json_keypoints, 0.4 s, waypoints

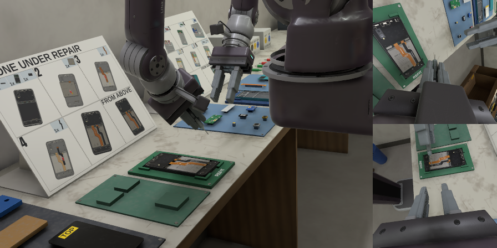R 371 -178 126, 0 66 -75, 100 1 1, 29. L 369 -35 119, -1 -69 -73, -51 -62 59, 12. Base. Camera -75 730 428, 49 -80 -34, -87 -49 -9
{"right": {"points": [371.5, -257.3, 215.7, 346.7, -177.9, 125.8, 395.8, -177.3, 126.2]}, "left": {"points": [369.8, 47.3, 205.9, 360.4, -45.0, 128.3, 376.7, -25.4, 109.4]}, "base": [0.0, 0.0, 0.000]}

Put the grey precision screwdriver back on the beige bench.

{"right": {"points": [370.7, -169.9, 212.8, 346.2, -90.3, 123.0, 395.3, -89.7, 123.5]}, "left": {"points": [371.0, 50.4, 197.0, 369.6, -45.6, 124.4, 369.7, -32.1, 109.4]}, "base": [0.1, 0.1, 0.000]}
